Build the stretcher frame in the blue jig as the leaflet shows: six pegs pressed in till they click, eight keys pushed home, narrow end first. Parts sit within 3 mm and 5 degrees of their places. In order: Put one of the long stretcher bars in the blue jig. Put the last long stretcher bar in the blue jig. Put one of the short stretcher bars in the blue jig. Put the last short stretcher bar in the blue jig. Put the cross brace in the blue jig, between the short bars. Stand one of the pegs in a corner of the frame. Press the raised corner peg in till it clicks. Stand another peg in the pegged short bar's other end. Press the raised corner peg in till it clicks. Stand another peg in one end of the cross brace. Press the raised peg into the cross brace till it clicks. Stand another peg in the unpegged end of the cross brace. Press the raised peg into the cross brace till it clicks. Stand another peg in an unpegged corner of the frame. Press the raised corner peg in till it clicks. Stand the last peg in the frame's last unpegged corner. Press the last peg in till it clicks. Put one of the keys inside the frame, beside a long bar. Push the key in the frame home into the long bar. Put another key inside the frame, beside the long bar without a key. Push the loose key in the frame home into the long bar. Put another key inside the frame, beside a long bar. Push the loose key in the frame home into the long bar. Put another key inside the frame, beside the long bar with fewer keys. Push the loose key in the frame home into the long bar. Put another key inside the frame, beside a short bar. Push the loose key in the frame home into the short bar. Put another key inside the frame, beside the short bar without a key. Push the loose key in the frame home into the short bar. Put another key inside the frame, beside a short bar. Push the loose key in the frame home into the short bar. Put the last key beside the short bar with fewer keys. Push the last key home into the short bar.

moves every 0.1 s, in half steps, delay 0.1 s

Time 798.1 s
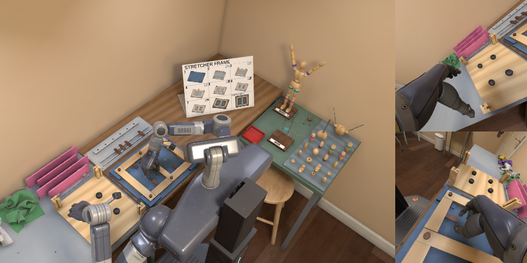C549 R479881509521597487433505425013t515527624i515567626m506544571r490541565l478540558e557838555 L421840427500600500576500435096t515512623i521394624m504394625r487393622l472396602e441847359

R502508517515496506500m500500502
Rm500500502r500499501l500499501
Rm500500502
hold
R500502498
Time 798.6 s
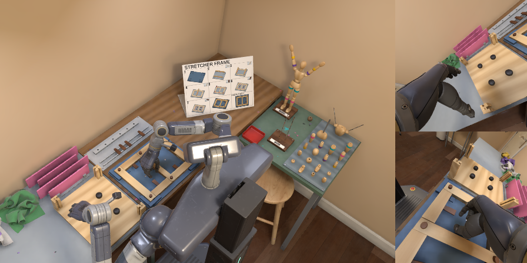C549 R479882512518598497435509424013t515527624i515567626m506543574r490540566l478539560e558836556 L421840427500600500576500435096t515512623i521394624m504394625r487393622l472396602e441847359

R500514498500500502500e502504499
R502526499e505510497
R510520494e507512496
R514508487e511506499
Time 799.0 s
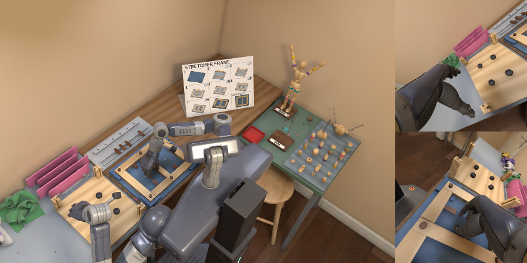C549 R478885512517598496435509424013t515527624i515567626m506543574r490540566l478539560e558837556 L421840427500600500576500435096t515512623i521394624m504394625r487393622l472396602e441847359

R516500485
R516500487
R518500486
R520500484i500499500
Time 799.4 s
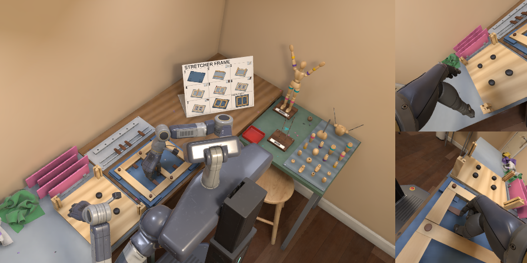C549 R481886510517598497435509425013t515527624i515567626m506543574r490540566l478539560e560838555 L421840427500600500576500435096t515512623i521394624m504394625r487393622l472396602e441847359

R516498487
Ri501498500
Ri501497499
hold
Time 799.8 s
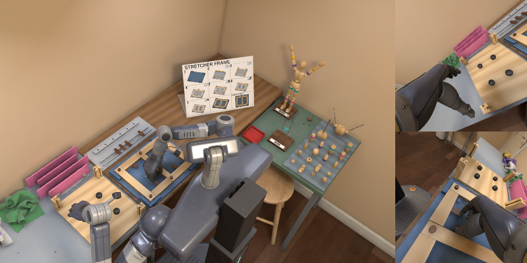C549 R482886508517599497434509425013t515527624i514568626m506543574r490540566l478539560e562838555 L421840427500600500576500435096t515512623i521394624m504394625r487393622l472396602e441847359

Ri501497499
R500500500i501497499
R492496506i501496500
R492484506i501497500
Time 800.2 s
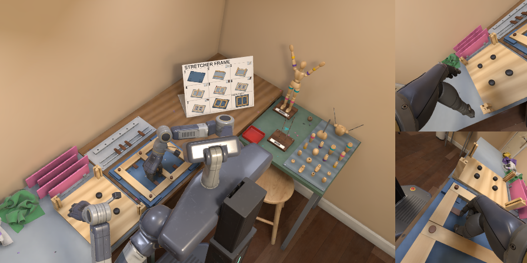C549 R482886508517598496435509425013t515527624i515566625m506543574r490540566l478539560e562838555 L421840427500600500576500435096t515512623i521394624m504394625r487393622l472396602e441847359

R492470506501500502500i500499500
R471464524504500507500i499501500e480476507
R444464544505500512500t500501500i499502500e466478506
R421478561507500514500e452484502
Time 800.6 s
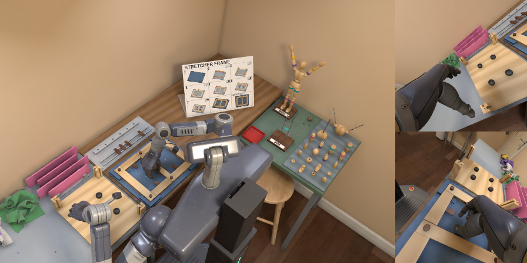C549 R478881512515599498435508425011t515527624i516564625m506543574r490540566l478539560e559835556 L422840427500600500576500435096t515512623i521394624m504394625r487393622l472396602e441847359

R410492570508498516500e445490499
R407498574508498516500e442496494
R407498574508500516500e440496491
R407500574510500519500e437496488
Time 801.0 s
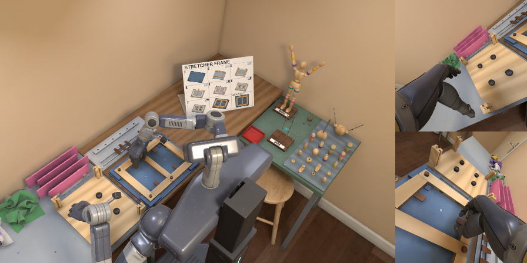C549 R458878527504600503435505424011t515528624i515565625m506544574r490540566l478539560e547833556 L421840427500600500576500435096t515512623i521394624m504394625r487393622l472396602e441847359

R408500572510500519500e434494483
R415502569508500516500e433494479
R425506560509500515500e436494478
R454516536506500510500
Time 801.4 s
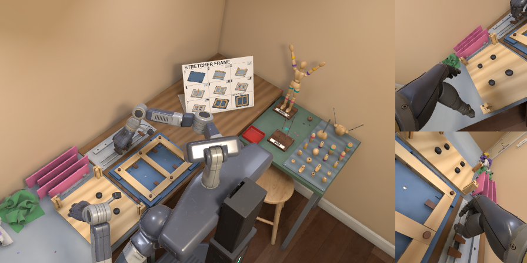C549 R440878541493599508434502425011t515528624i515565625m506544574r490540566l478539560e533831552 L421840427500600500576500435096t515512623i521394624m504394625r487393622l472396602e441847359

R484524515503500505500
R499518504
R502504500501500502500
hold
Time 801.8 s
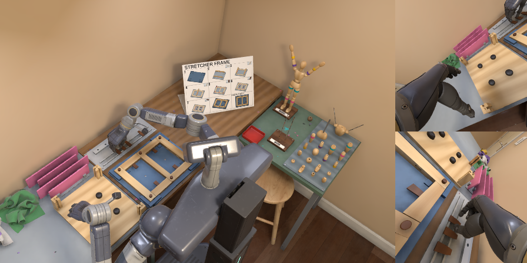C549 R431882548487599511434500424011t515528624i515565625m506544574r490540566l478539560e527833550 L421840427500600500576500435096t515512623i521394624m504394625r487393622l472396602e441847359

hold
R502514499
R501528496
R501528496
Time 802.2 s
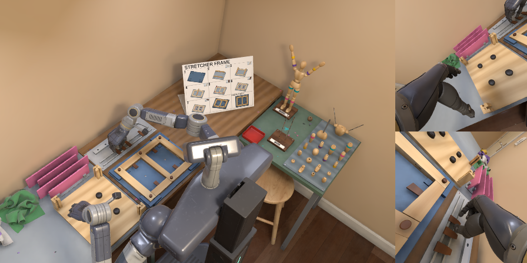C549 R431884548487598512434500424011t515528624i515565625m506544574r490540566l478539560e527833550 L421840427500600500576500435096t515512623i521394624m504394625r487393622l472396602e441847359

R502520499
R502510500
hold
hold
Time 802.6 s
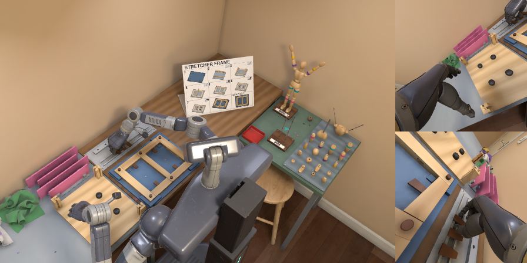C549 R431888548487598512434500424011t515528624i515565625m506544574r490540566l478539560e527836549 L421840427500600500576500435096t515512623i521394624m504394625r487393622l472396602e441847359

Rt500505500i500497500
Ri500496500
Rt500505500
Rt500505500i501496500
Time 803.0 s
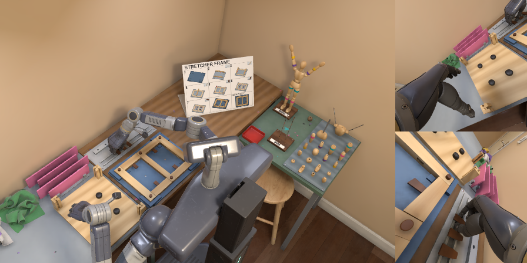C549 R430888548487598512434500424006t515532625i515563625m506543574r490540566l478539560e527836549 L421840427500600500576500435096t515512623i521394624m504394625r487393622l472396602e441847359

Rt500502499i500498499
Rt500508497i501492497m500500498r500501498l501501498
Rt501514495i502486495m500500497r500500497
Rt502517494i503485495m500500497l501501497
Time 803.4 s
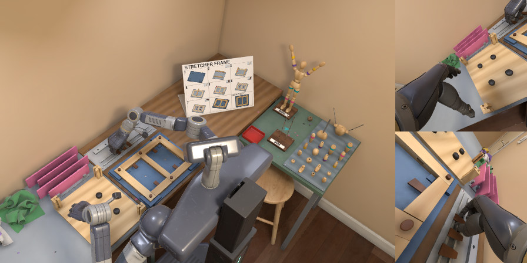C549 R430888548487598512434500424004t515533624i516561625m506544573r490540565l479539559e527836549 L421840427500600500576500435096t515512623i521394624m504394625r487393622l472396602e441847359

Rm500500497r500500497
Rm500500497r500500497l501500498
R502496499t502515495m500500497r500500497l500500498
R502492499m500500497r500500497l500500498
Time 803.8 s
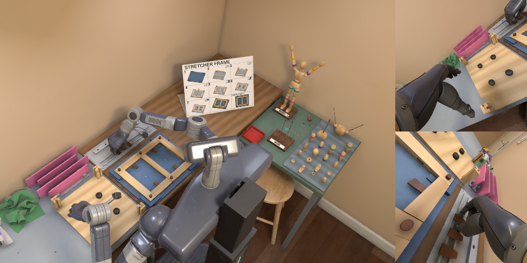C549 R430888548487598512434500424003t515535624i517561625m507544570r490540562l479540556e527836549 L421840427500600500576500435096t515512623i521394624m504394625r487393622l472396602e441847359

R504484501
R504474501498508500500m500500497r500501497l500501498
R510468500499518498500
R539462501495538495500m500500497r500501498l500501498e555480528
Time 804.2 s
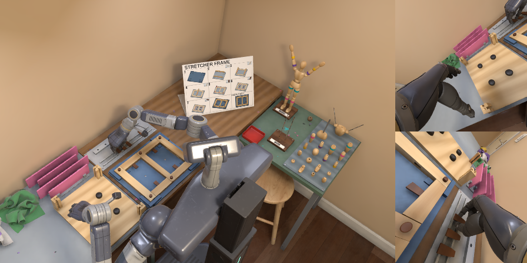C549 R431885548487599511433500426003t515535624i517561625m507544567r490540559l479540554e528835549 L421840427500600500576500435096t515512623i521394624m504394625r487393622l472396602e441847359

R569462503491560494500e594478538
R594476503489576495500t503515495m500501498r500501498l500501498e617484534
R607490502487582495500e624486523
R611498501484582496500e619486511
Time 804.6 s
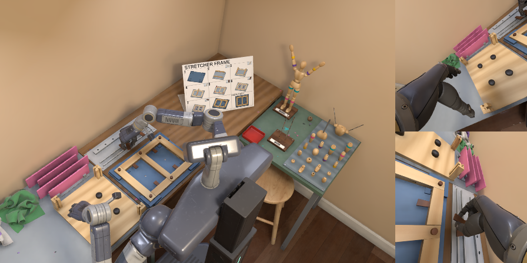C549 R444879548496599510408500460003t515535624i517561625m507544564r490541557l478541552e547830556 L421840427500600500576500435096t515512623i521394624m504394625r487393622l472396602e441847359

R611498501484582500500r499502499
R611498501483584502500
R611500501483584502500
R605508502485578502500
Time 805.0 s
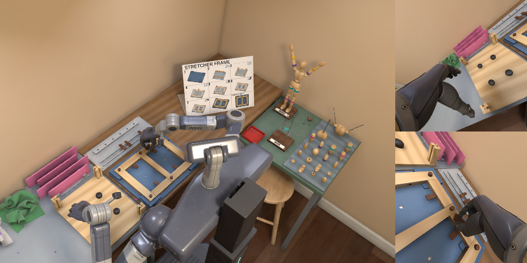C549 R472878549499600498404499530003t516534624i517561625m507545563r490543555l478542551e573830556 L421840427500600500576500435096t515512623i521394624m504394625r487393622l472396602e441847359

R588514502488568505500e570530466
R551524501493542502500
R516532500
R505526503
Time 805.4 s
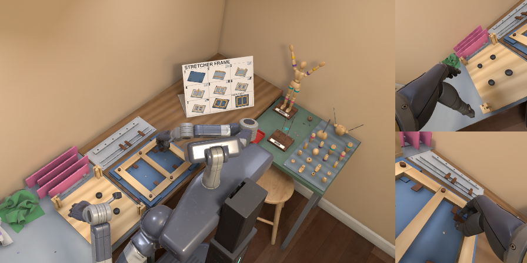C549 R487882549493599492424500565003t516534624i517561625m507545563r489543555l478542551e589836549 L422840427500600500576500435096t515512623i521394624m504394625r487393622l472396602e441847359

R507512506500500500500
R507502504
hold
hold
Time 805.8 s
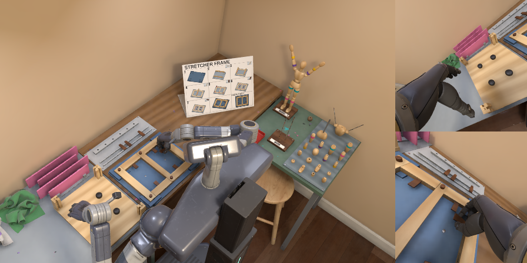C549 R488885550493599492424500565003t516534624i517561625m507545563r489543555l478542551e590838548 L422840427500600500576500435096t515512623i521394624m504394625r487393622l472396602e441847359

hold
R504502501
R507504504499500498500
R509502506
R509500506502500499500
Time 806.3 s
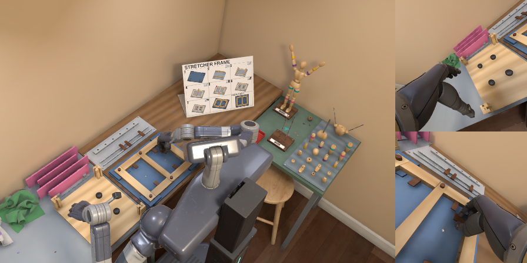C549 R488885550494599492424500565003t516534624i517561625m507545563r489543555l478542551e591838548 L421840427500600500576500435096t515512623i521394624m504394625r487393622l472396602e441847359

R505502503510500492500
R502504500516500485500
R500508498521500481500
R500508498523500481500
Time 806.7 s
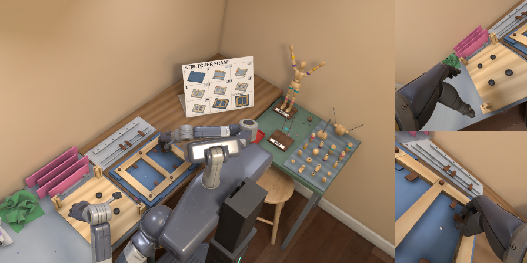C549 R490886552498600496424501565003t516535624i517561625m507545563r489543555l478542551e588836549 L422840427500600500576500435096t515512623i521394624m504394625r487393622l472396602e441847359

R502504499516500487500e467486516
hold
hold
R502500500t502511496i501489496
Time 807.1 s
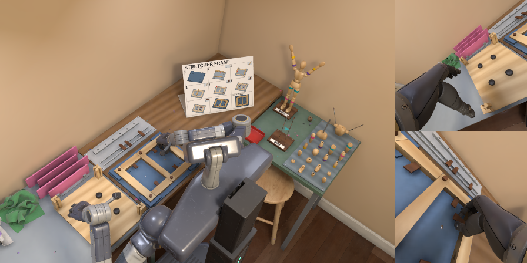C549 R490887552509599510424501565003t517535624i517561625m507545563r489543555l478542551e581834553 L421840427500600500576500435096t515512623i521394624m504394625r487393622l472396602e441847359

R500500500t500504499i500496499
Rt500499500i500501500
R500500498t500498500i500502500
Rt500497500i500504500
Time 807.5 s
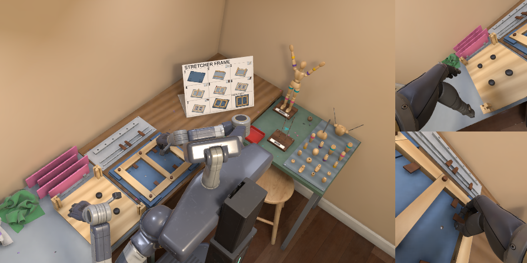C549 R490887552510599510424501565005t517533624i517561625m507545563r489543555l478542551e581834553 L421840427500600500576500435096t515512623i521394624m504394625r487393622l472396602e441847359

Rt500498500i500503500
hold
R500498498
R500494498
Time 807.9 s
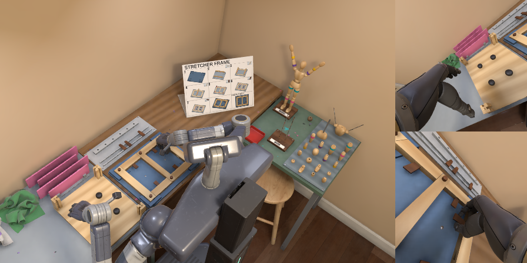C549 R490887552510599509424501565008t517531624i517564625m507545563r489543555l478542551e581834553 L421840427500600500576500435096t515512623i521394624m504394625r487393622l472396602e441847359

R500486498t500499500m500500501
R499474496t499498500i499500500m500499505r500499502l500499501
R494468490500500498500t499497500i499501500m500500506r500498506l501498505
R492476475499500496500m500500506r500498504l501498504
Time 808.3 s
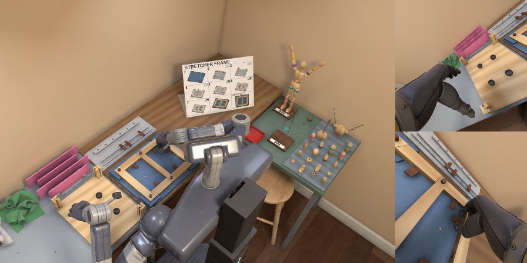C549 R489883551510599509424501565010t516529624i516565625m507544566r490543557l478541551e580833554 L422840427500600500576500435096t515512623i521394624m504394625r487393622l472396602e441847359

R491488463496500493500m500500502r500498506l501499506
R493500463496500491500t499499500m500500502r500499505
R500508469496500491500m500500502r500499505l501499504e467492508
R502506482r500500502l500500502e483494504
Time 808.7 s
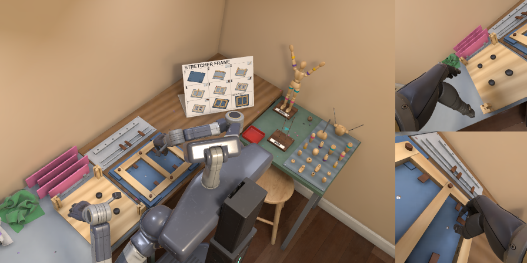C549 R487881545515599507424506565012t516528624i516566625m507544570r490540563l478540557e572832556 L421840427500600500576500435096t515512623i521394624m504394625r487393622l472396602e441847359

R503500495499500498500m500500502r500500501l500500501
Rm499500502
Rr500500501
R500502500m500500502
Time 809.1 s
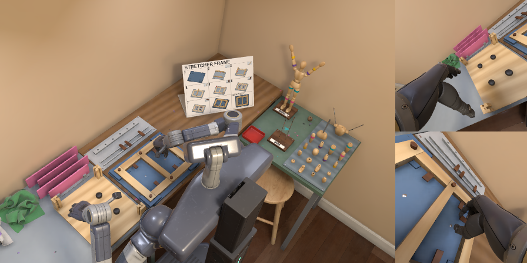C549 R488882542517598506425510565013t515527624i516566625m506544573r490540565l478539559e570831556 L422840427500600500576500435096t515512623i521394624m504394625r487393622l472396602e441847359

R500516500
R504528501500500502500
R509520506
R514506512
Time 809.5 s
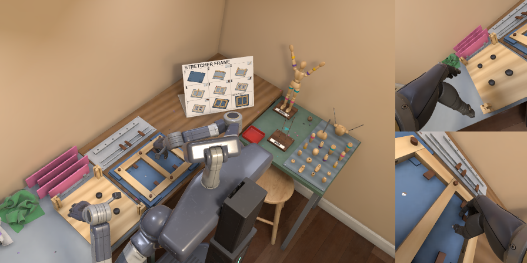C549 R488886543517598506424509565013t515527624i516566625m507544574r490540566l478539559e571833556 L421840427500600500576500435096t515512623i521394624m504394625r487393622l472396602e441847359

R515500514
R515500514
R515500516i499501501
R516500517i498502501
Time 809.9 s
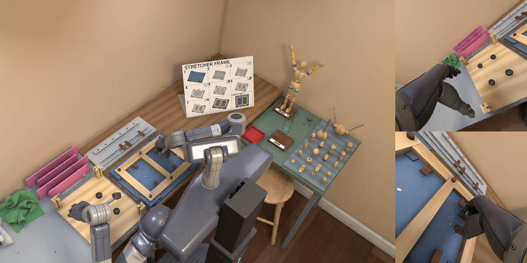C549 R490886545516598505424509564012t515527624i517565625m507544574r490540566l478539559e575833555 L421840426500600500576500435096t515512623i521394624m504394625r487393622l472396602e441847359

R515500514
Ri497502500
hold
hold
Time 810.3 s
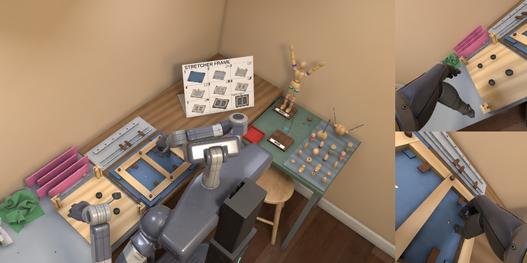C549 R491886546516599505424509564013t515527624i516566625m507544574r490540566l478539559e578833554 L421840426500600500576500435096t515512623i521394624m504394625r487393622l472396602e441847359

hold
R510498511i498501500
R511498513
hold
Ri497501500
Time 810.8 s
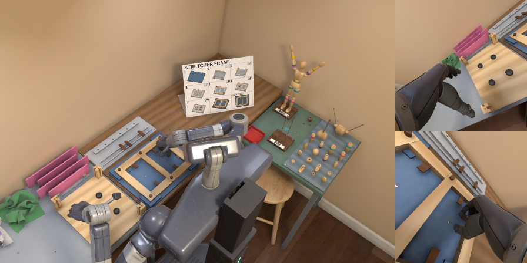C549 R491886546516599505424509564013t515527624i516566625m507544574r490540566l478539559e578833554 L421840426500600500576500435096t515512623i521394624m504394625r487393622l472396602e441847359

hold
hold
R502498500e486494505
R494496490504504499500
R494484490502506500500
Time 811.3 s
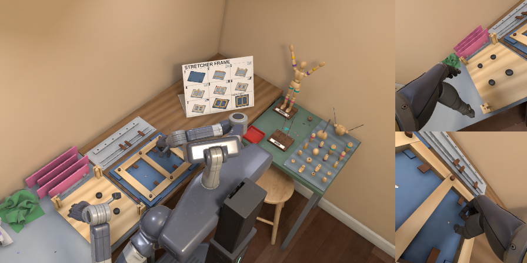C549 R491886546516598505424509564013t515527624i515566625m507544574r490540566l478539559e577833554 L421840426500600500576500435096t515512623i521394624m504394625r487393622l472396602e441847359

R493470496500512502500
R473462510499534506500i500499500
R446464519495560511500e413504511
R425480527495576513500e387510505
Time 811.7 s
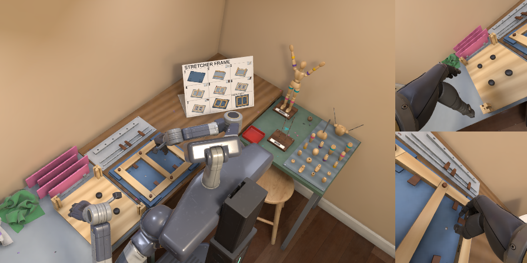C549 R486880547514599502438507578013t515527624i515567626m507544574r490540566l478539559e570832556 L422840427500600500576500435096t515512623i521394624m504394625r487393622l472396602e441847359

R416492531498582516500e380512495
R412498530502582517500e375514481
R412498530504584516500e375508471
R412498530506584516500e376500461
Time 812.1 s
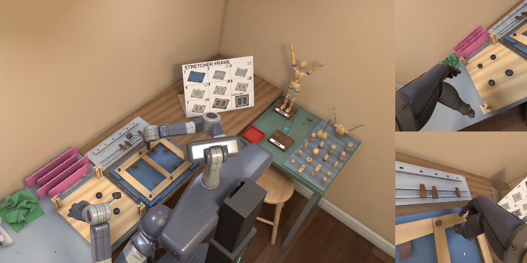C549 R466878553501600496494505600013t515527624i515567626m507544574r490540566l478539559e545835555 L421840427500600500576500435096t515512623i521394624m504394625r487393622l472396602e441847359

R414500530509582515500e379494449
R423502526511574513500e389492441
R433502522512564511500e401486436
R455510515508546508500e426484449
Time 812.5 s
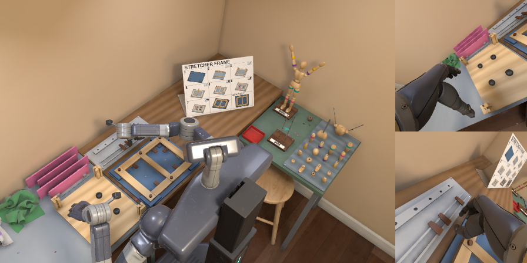C549 R447879559491600504551501586013t515527624i515567626m507544574r490540566l478539559e518834544 L421840427500600500576500435096t515512623i521394624m504394625r487393622l472396602e441847359

R480522507505526503500e461496466
R497520505
R501510502501502502500
hold
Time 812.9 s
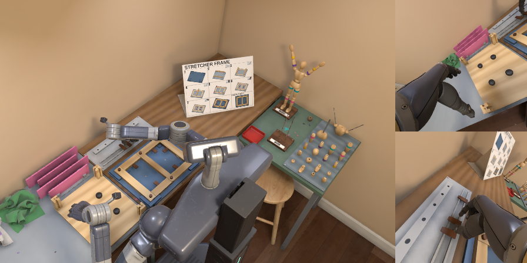C549 R442882561490599509565499576013t515527624i515567626m507544574r490540566l478539559e508832536 L421840427500600500576500435096t515512623i521394624m504394625r487393622l472396602e441847359

hold
R504500501
R504512501498498500500
R503526503
R501526502
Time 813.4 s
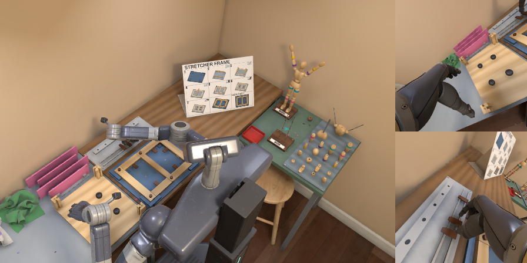C549 R443884561490599509565500576013t515527624i515567626m507544574r490540566l478539559e508833536 L421840427500600500576500435096t515512623i521394624m504394625r487393622l472396602e441847359

R502520500
hold
hold
hold
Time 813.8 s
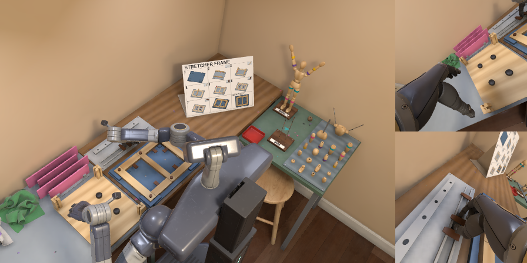C549 R442888561490599509565500576013t515527624i515567626m507544574r490540566l478539559e508835535 L421840427500600500576500435096t515512623i521394624m504394625r487393622l472396602e441847359

hold
Rt500503500i501495500
Rt500504500i501494500
R504500501i501494500
Rt500504500i501494500
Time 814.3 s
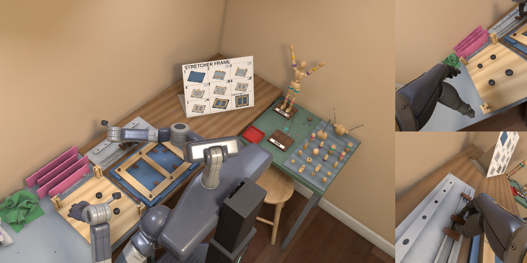C549 R442888561490599509565500576008t515530624i516562626m507544574r490540566l478539559e508835535 L421840427500600500576500435096t515512623i521394624m504394625r487393622l472396602e441847359

Ri501494500
Rt500502499i500496498
Rt500508497i501490496m500500498r500500498l501500498
Rt501516495i502485494m500500497r500500497
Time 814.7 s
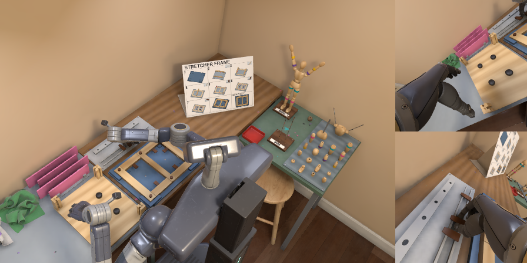C549 R443888562490599509565500576006t515530624i516559626m507544574r490540566l478539559e508835535 L421840427500600500576500435096t515512623i521394624m504394625r487393622l472396602e441847359

Rt502517494i503485494l501500497
Rt502517495i503485494m500500497r500500497
R502498499m500500497r500500497l501500498
R502492499i502484494m500500497l501500498
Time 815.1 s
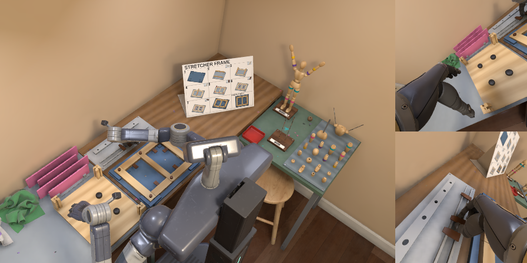C549 R443888562490599509565500576004t515532624i517558625m507544571r490540563l479539557e508835535 L421840427500600500576500435096t515512623i521394624m504394625r487393622l472396602e441847359

R502484499m500500497r500500497l500500498
R504474499498494500500
R508466492499482498500m500500497r500501497l500500498
R521464466497462495500
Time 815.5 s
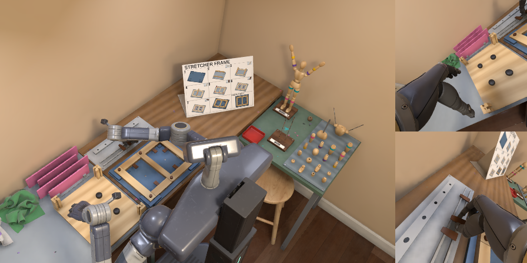C549 R443885561490599508563500577004t515532624i516558625m507544568r490540560l479539554e509834536 L421840427500600500576500435096t515512623i521394624m504394625r487393622l472396602e441847359

R534466436494444492500m500500497r500501498l500501498e549500541
R547476413495432488500e554504538
R555490396498422485500t503516495m500500497r500501499e550506531
R557498388498418485500e545478534
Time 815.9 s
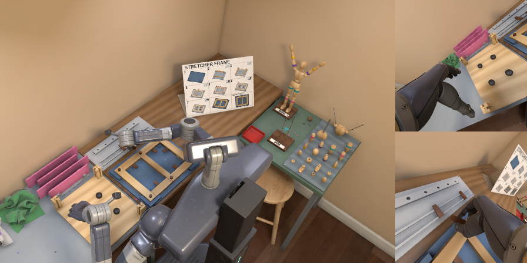C549 R449878548494600502529500596004t515532624i516558625m507544565r490541557l478540552e519835544 L421840427500600500576500435096t515512623i521394624m504394625r487393622l472396602e441847359

R557500387500416485500m500501499r500501499l500501499e530450530
R560500385502416484500e517452521
R560502385504416483500e504474507
R554506392506422485500r499501499e496486501
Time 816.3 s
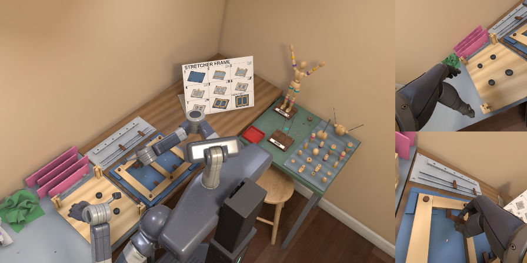C549 R464878520505600504459499591005t516532624i516558625m507545563r490542556l478541551e526827550 L421840427500600500576500435096t515512623i521394624m504394625r487393622l472396602e441847359

R547512403505428489500e489488495
R533522436504452493500
R515532475500482498500
R500526494
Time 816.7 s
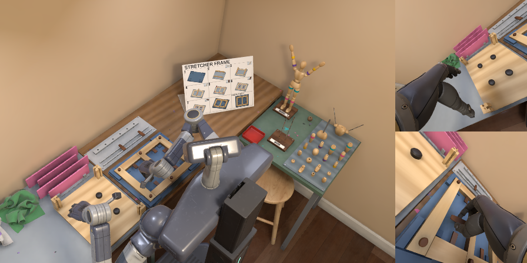C549 R472882503509599511424500565005t516532624i516558625m507545563r490542556l478541551e524825550 L421840426500600500576500435096t515512623i521394624m504394625r487393622l472396602e441847359

R493514494
R496506493500500500500
hold
R502498500
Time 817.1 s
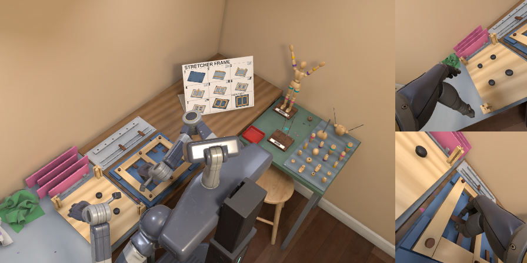C549 R471885502509599511424500565005t516532624i516558625m507545563r489542556l478541551e523828549 L421840427500600500576500435096t515512623i521394624m504394625r487393622l472396602e441847359

hold
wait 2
R499500498
R497502497498500500500
R495500495
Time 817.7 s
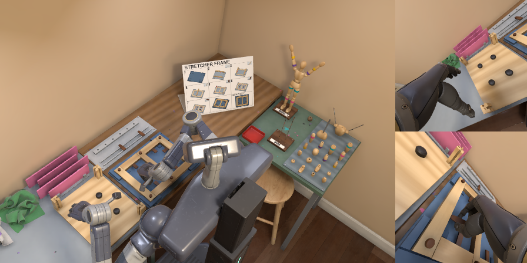C549 R471885502509599511424500565005t516532624i516558625m507545563r489542556l478541551e523828549 L421840427500600500576500435096t515512623i521394624m504394625r487393622l472396602e441847359

R495500495498500501500
R499502496492500508500
R502506499484500515500
R504508501477500519500e562516526
